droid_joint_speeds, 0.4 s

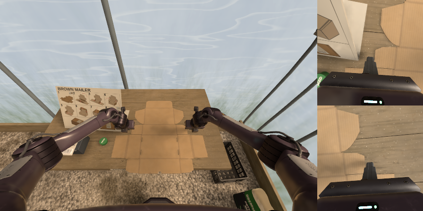R joints 47 31 -73 59 -43 -29 96, 590 -219 852, 31 0 -95, 1 -100 0, 0. L joints 46 30 -70 59 -44 -32 96, 587 206 851, 31 0 -95, 1 -100 0, 0. Torso joints 916. Base. Head 0 49. Camera 135 0 1623, 65 0 -76, 0 -100 0

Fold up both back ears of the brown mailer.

[-0.05, -0.14, -0.04, -0.23, 0.16, 0.07, -0.11, 1.00, -0.04, -0.13, -0.05, -0.24, 0.17, 0.08, -0.13, 1.00, 0.000, 0.000, 0.000, 0.000, 0.00, 0.00]
